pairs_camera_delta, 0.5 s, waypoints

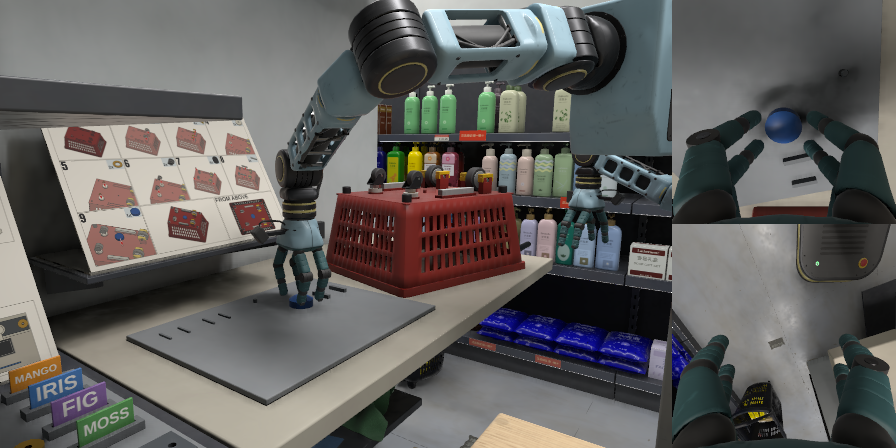R 641 40 1281, 1 99 17, -85 9 -52, 112, tips 19 -66 131, 19 66 131, -19 66 131, -19 -66 131. L -63 121 895, 1 99 17, -57 -14 81, 46, tips 18 31 131, 19 -31 131, -19 -31 131, -19 31 131. Base. Camera 303, 0 -99 -17

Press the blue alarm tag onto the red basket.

R: position x=+0 y=+0 z=+0 | L: position x=+0 y=+12 z=+1 rotation rx=+0.1 ry=+0.0 rz=+0.1 grip=+1 thumb thumb_x=+0 thumb_y=+0 thumb_z=+0 index index_x=+0 index_y=+0 index_z=+0 middle middle_x=+0 middle_y=-1 middle_z=+0 ring ring_x=+0 ring_y=+0 ring_z=+0 | base forward=+0 left=+0 turn_left=+0.0
